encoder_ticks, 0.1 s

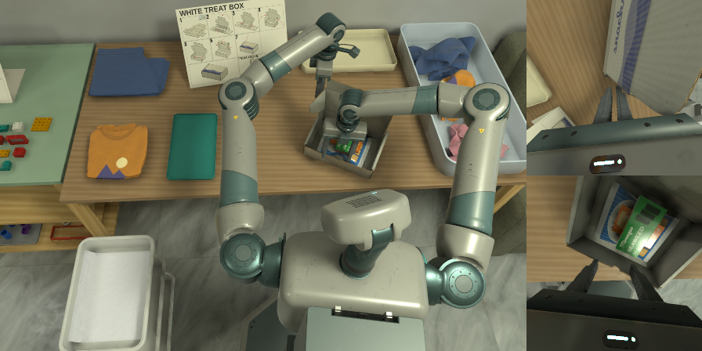R joints 114 14 -116 103 109 -66 81, 557 -5 848, 1 1 -100, -1 -100 -1, 75. L joints 100 14 -82 63 94 -103 -40, 724 76 967, -1 -1 -100, -100 2 1, 10. Torso joints 560. Base. Camera -260 169 1981, 53 5 -85, 11 -99 1
3341,2202,728,3215,3290,1298,2964,75,3182,2204,1111,2765,3122,877,1589,10,560,0,0,2048

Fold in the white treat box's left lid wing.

3335,2194,724,3210,3293,1294,2960,76,3182,2201,1108,2764,3118,879,1591,10,559,0,0,2048
